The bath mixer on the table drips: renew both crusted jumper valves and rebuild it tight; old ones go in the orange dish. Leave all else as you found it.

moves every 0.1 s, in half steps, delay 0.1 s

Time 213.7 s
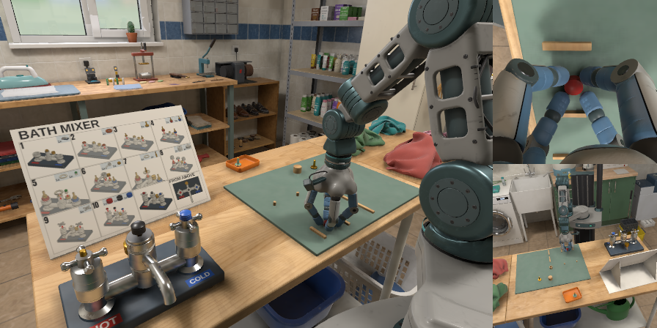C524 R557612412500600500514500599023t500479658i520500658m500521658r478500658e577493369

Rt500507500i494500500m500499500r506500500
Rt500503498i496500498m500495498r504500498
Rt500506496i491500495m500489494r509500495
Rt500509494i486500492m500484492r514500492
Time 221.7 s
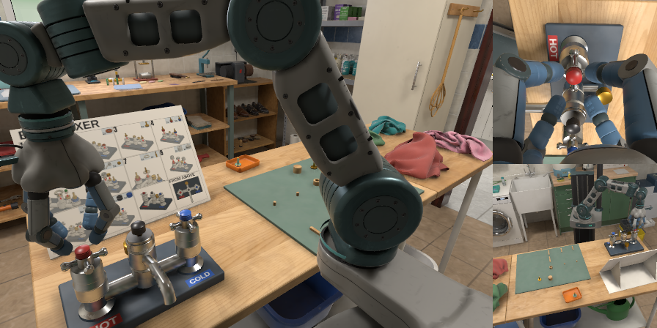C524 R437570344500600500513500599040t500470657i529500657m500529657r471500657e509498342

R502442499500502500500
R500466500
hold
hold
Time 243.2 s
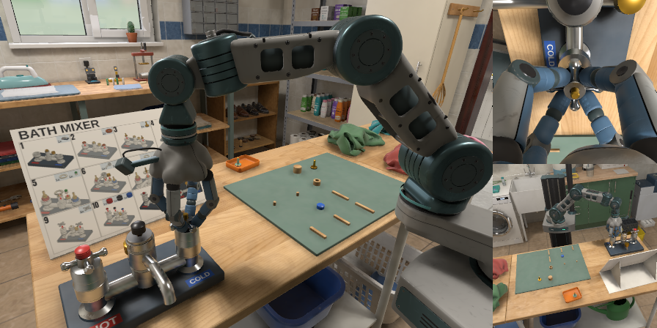C524 R474583371500600500515500599021t500480657i520500657m500520657r480500658e545507373

Ri486500494
hold
Rr512500494
Rt500507497
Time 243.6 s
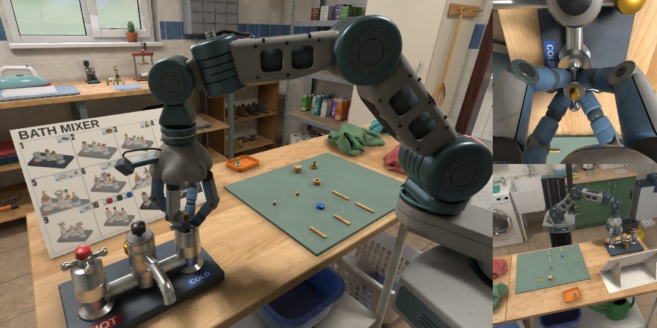C524 R474584371500600500515500599019t500481657i518500657m500519657r480500657e545507373

Ri486500493m500486493r513500494
Ri485500493m500485493
R500496500t500508496i485500492r514500493
R500482500
R500464500i484500492m500484492
R503452503r515500492
R506448510t500509495i483500491m500483491r516500491
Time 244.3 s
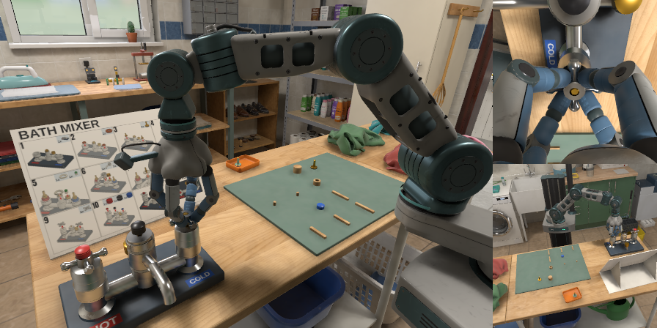C524 R474580371499600500515500599019t500481656i518500657m500519657r480500657e546506373

R517462532i482500491m500482491r517500491
R530482559
R543502587
R552516603
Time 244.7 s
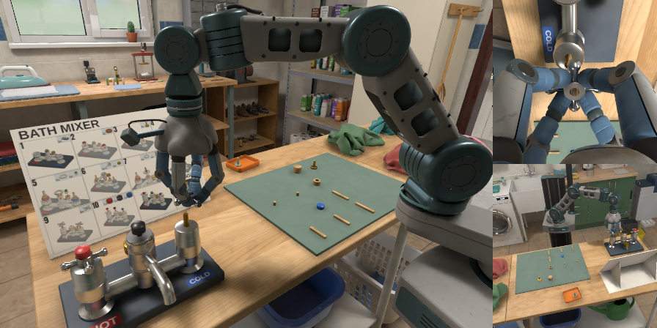C524 R477572377499600500515500599019t500481656i518500657m500519657r481500657e549503376

R557524612
R560526615
R560524615
R558524614
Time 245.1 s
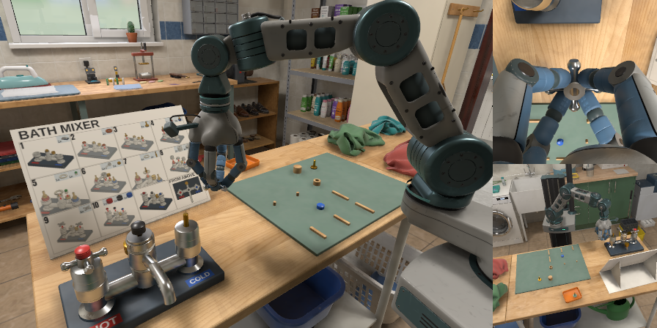C524 R488577399499600500515500599019t500481656i518500657m500518657r481500657e559500387

R557524615
R558526614
R557526615
R558528614e527518556
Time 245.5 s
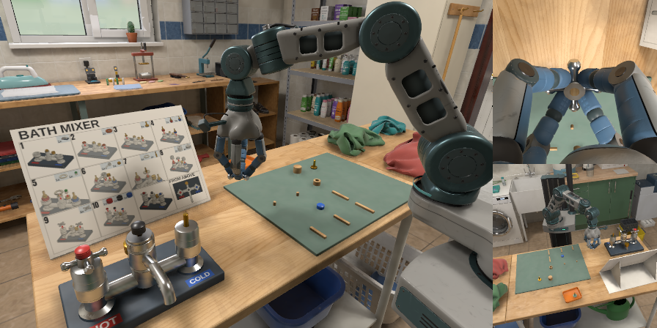C524 R502583426500600500515500599019t500481656i518500657m500518657r481500657e567501400

R555538606
R548552596
R533572566
R520586538
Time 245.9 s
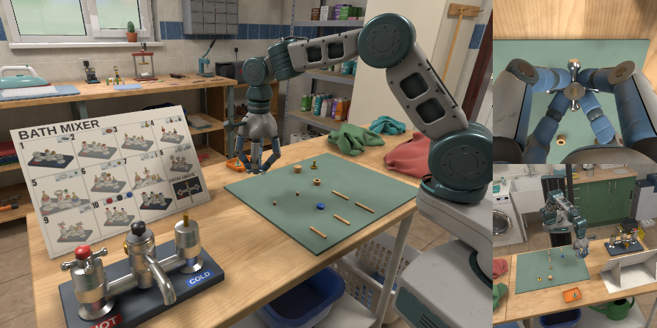C524 R512592447500600500515500599019t500481656i518500657m500518657r481500657e570506411

R509586516
R503574503
R499554498
R500536497
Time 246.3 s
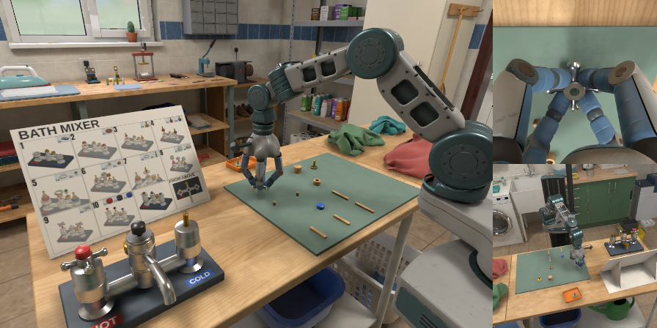C524 R514609450500600500515500599019t500481656i518500657m500518657r481500657e567512414

hold
R499504498
hold
hold
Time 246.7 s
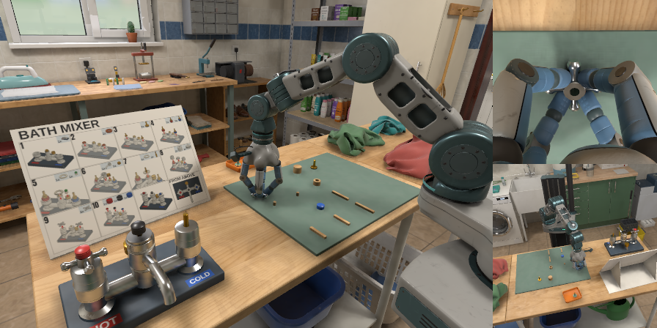C524 R514612450500600500515500599019t500481656i518500657m500518657r481500657e566512414

hold
R500500500500502500500t500504498i491500496m500491496r509500496
R500500500500504500500t500499500i499500500m500499500r499500500
R500500500500504500500t500498500i502500500m500502500r498500500
R500496500t500496500i504500500m500504500r496500500
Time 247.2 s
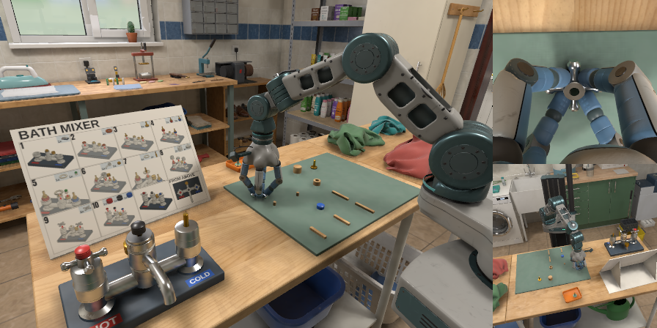C524 R514612450500600500517500599022t500479656i519500658m500520658r479500657e566512414

R500480500t500489500i513500499m500513499r490500500
R500460500t500478501i523500499m500523499r480500500
R499430496500498500500t500483501i519500500m500519500
R495406488m500512500r488500500
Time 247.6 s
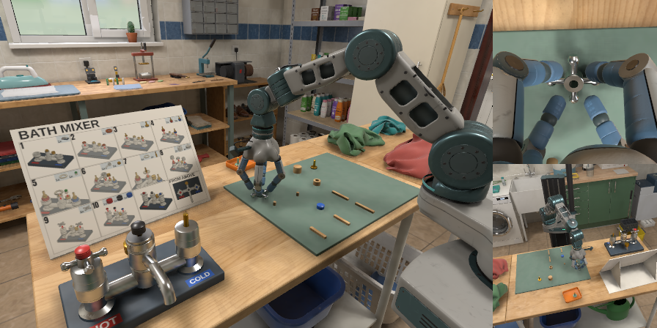C524 R514607450500600500517500599051t500464657i534500657m500534657r467500657e567511414

R483400468500498500500
R472410443499498498500
R456434412499498498500
R444456392
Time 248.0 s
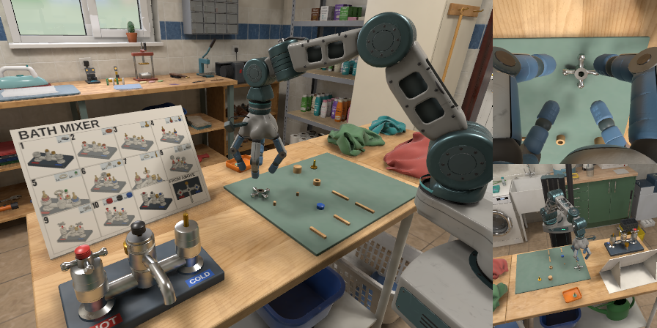C524 R508586439499600500515500599064t500459657i541500657m500542657r459500657e569502405

R439470381e475492450
R441474379
R441474382
R439472381
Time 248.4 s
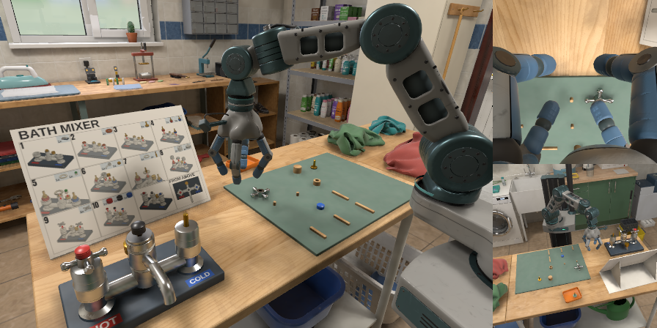C524 R497581418500600500515500599064t500459657i541500657m500542657r459500657e566501397

R439474381
R441474382
R442474384
R445476387
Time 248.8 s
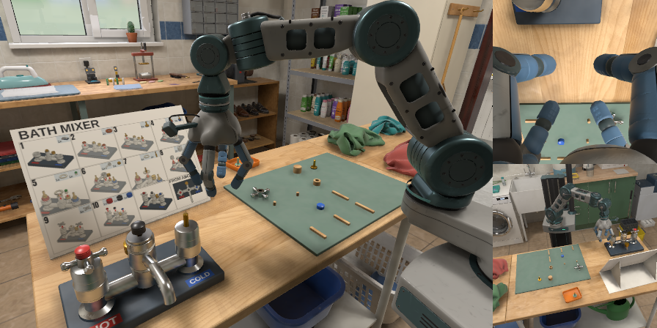C524 R483575390500600500515500599064t500459657i541500657m500542657r459500657e555501382

R451484400
R458496417
R471520445
R484542469
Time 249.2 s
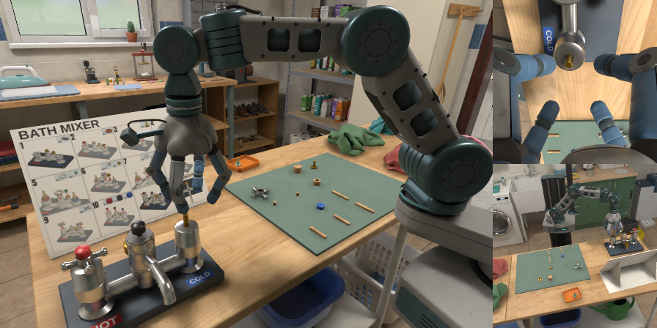C524 R474574372500600500515500599064t500459657i541500657m500542657r459500657e547504373

R495562488
R499570496
R500560500
R501542502
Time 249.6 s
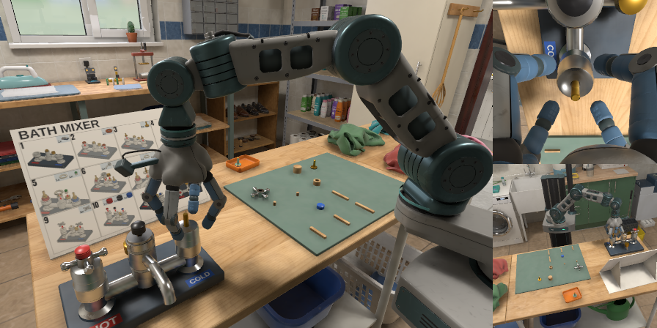C524 R474587371500600500515500599064t500459657i541500657m500542657r459500657e544507373

R501522502
hold
hold
hold
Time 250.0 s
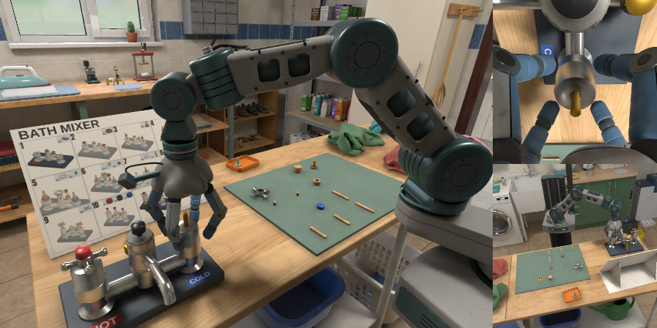C524 R474590371500600500515500599064t500459657i541500657m500542657r459500657e544507373

Rt500504500i495500500m500496500r504500500
hold
Rt500504500m500496500r504500500
Rt500504500i495500500m500496500r504500500
Rt500504500i495500500m500496500r504500500
Rt500504500i495500500m500496500r504500500
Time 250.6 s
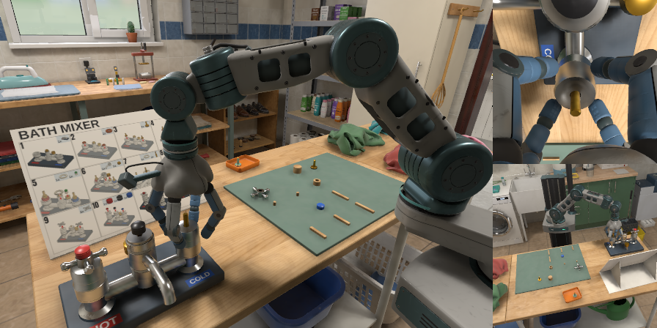C524 R474590371500600500515500599055t500463657i536500657m500538657r463500657e544507373

Rt500504500i495500500m500496500r504500500
Rt500504500i495500500m500496500r504500500
Rt500504500i499500500m500496500r504500500
Rt500499500i499500499m500499500r501500500
Rt500504499i491500497m500493498r507500498
Rt500509497i484500494m500486495r514500495
Rt500512495i480500492m500482492r519500492
hold
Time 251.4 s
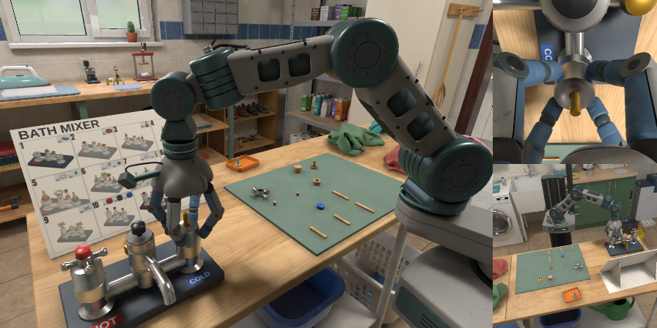C524 R474590371500600500515500599044t500469657i531500657m500532657r468500657e544507373

Rm500483493
hold
hold
R500480500
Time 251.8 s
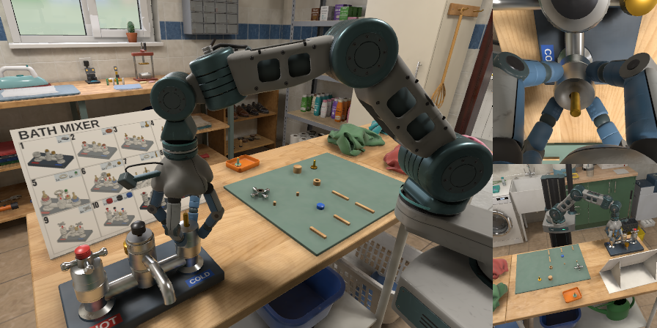C524 R474590371500600500515500599043t500469656i530500657m500531657r468500657e544507373

R500460500
R500442500
R501436502
R501434502
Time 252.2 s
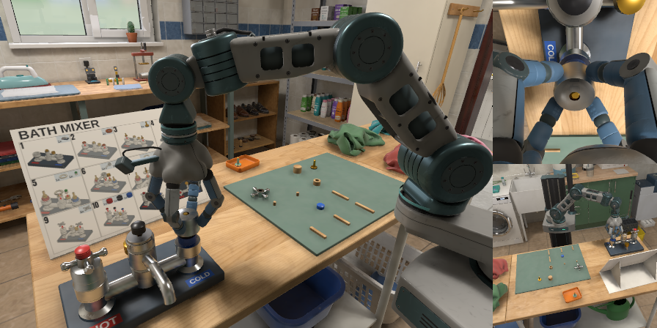C524 R474581371499600500515500599043t500469656i530500657m500531657r468500657e545506373

R505438503
R523454520e523488514
R547474539e545480527
R573498564e569472541
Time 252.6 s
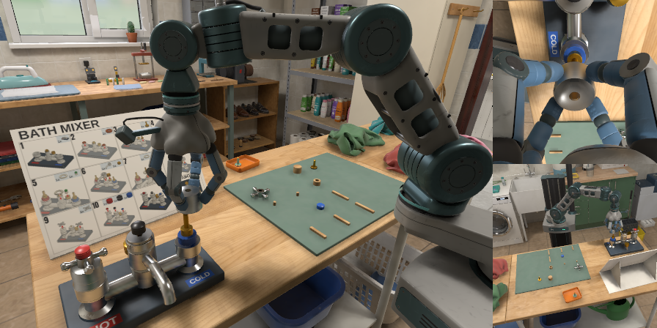C524 R478570375499600500515500599043t500469656i530500657m500531657r468500657e551502375

R592516576
R602526584
R605528589
R605530589
